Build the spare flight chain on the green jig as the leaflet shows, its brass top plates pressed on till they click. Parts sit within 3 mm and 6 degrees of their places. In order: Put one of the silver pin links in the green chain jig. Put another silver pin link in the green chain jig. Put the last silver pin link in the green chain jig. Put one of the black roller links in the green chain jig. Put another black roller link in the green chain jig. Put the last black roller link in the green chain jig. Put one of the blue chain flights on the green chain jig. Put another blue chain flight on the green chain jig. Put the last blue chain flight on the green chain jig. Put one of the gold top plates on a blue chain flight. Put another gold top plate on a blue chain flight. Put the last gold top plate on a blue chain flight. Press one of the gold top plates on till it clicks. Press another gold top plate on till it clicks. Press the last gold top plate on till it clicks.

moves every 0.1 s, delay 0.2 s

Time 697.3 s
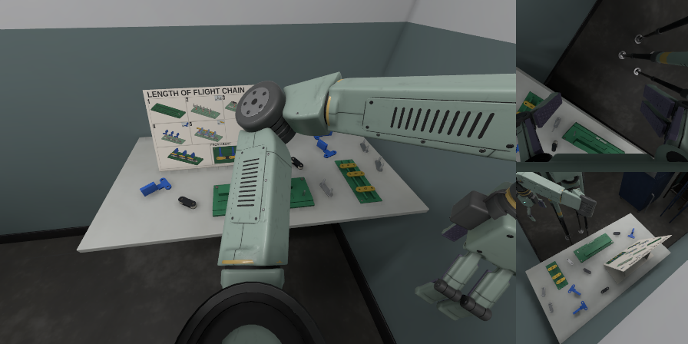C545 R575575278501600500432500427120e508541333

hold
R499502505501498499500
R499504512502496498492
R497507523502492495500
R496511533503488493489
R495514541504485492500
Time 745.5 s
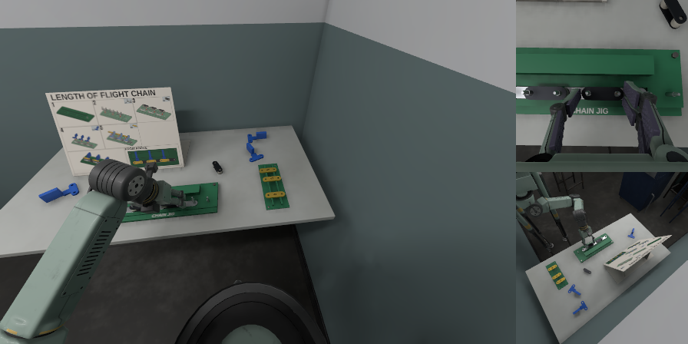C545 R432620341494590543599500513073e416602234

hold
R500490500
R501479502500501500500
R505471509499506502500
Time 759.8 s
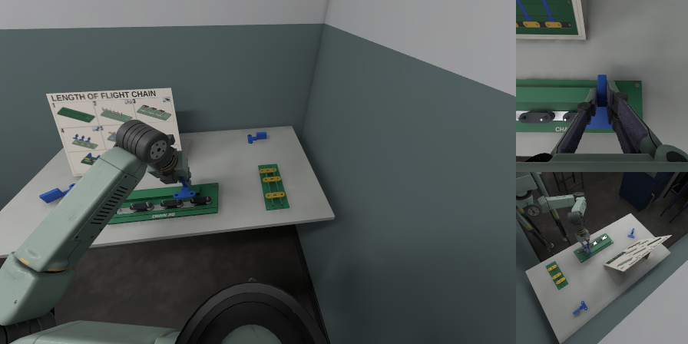C545 R443608355495590544599500512013e412587253

hold
hold
R500504500
R500508500e501508500
R500510500
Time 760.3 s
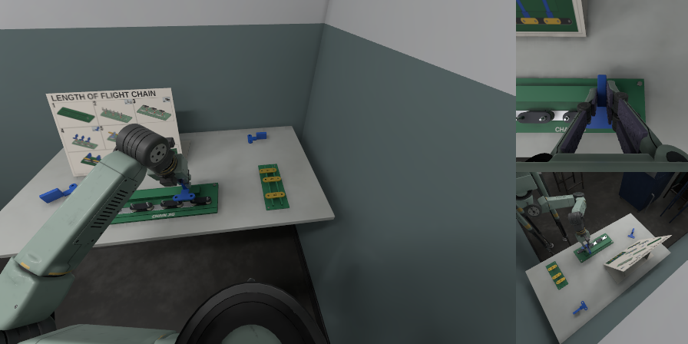C545 R443609355495590543599500512013e412588252

R500509500
R500506500
hold
hold
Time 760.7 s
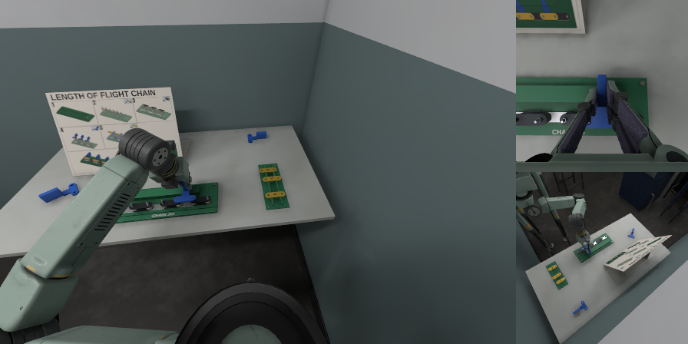C545 R443612355495590543599500512013e412591251

hold
R500501500
R500502500500500500515
R500502500
hold
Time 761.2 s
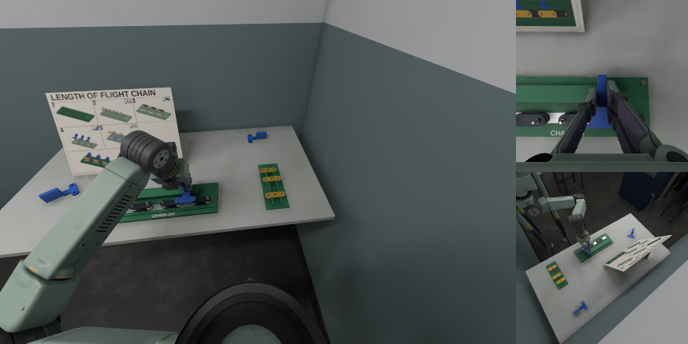C545 R443613355495590543599500512013e412591251

hold
hold
hold
R500491500
R501481501
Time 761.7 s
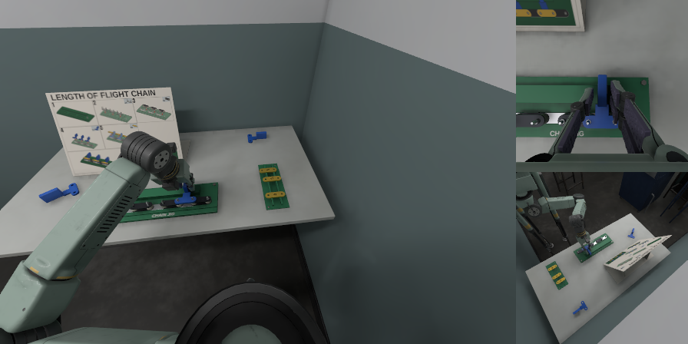C545 R443614355495590543599500512028e412592251

R505472507
R511470515500500500505
R520477527499500501500
R527487537499500501508
